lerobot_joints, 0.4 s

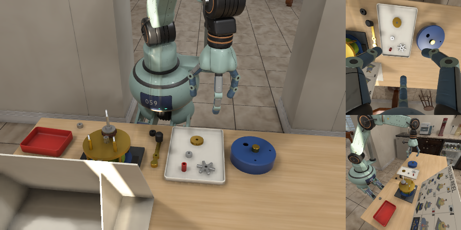R joints -33 23 67 -7 79 -38, 472 286 220, 1 -1 -100, 31 95 0, 93, tips 0 -59 147, 45 26 147, -44 26 147. Torso joints 158. Base. Camera 1197 334 661, -80 -18 -57, -22 98 0
{"j1.pos": -32.8, "j2.pos": 23.4, "j3.pos": 67.4, "j4.pos": -6.8, "j5.pos": 79.5, "j6.pos": -38.3, "grip.pos": 65, "thumb_x.pos": 0.0, "thumb_y.pos": -59.5, "thumb_z.pos": 146.8, "index_x.pos": 45.4, "index_y.pos": 26.4, "index_z.pos": 146.9, "middle_x.pos": -44.4, "middle_y.pos": 25.7, "middle_z.pos": 146.7, "t1.pos": 157.9, "forward.pos": 0.0, "left.pos": 0.0, "turn_left.pos": 0.0}

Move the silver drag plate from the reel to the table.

{"j1.pos": -20.0, "j2.pos": 18.5, "j3.pos": 70.3, "j4.pos": -4.3, "j5.pos": 80.8, "j6.pos": -25.0, "grip.pos": 42, "thumb_x.pos": 0.0, "thumb_y.pos": -45.1, "thumb_z.pos": 146.8, "index_x.pos": 28.2, "index_y.pos": 16.6, "index_z.pos": 133.1, "middle_x.pos": -27.7, "middle_y.pos": 15.8, "middle_z.pos": 132.7, "t1.pos": 157.9, "forward.pos": 0.0, "left.pos": 0.0, "turn_left.pos": 0.0}
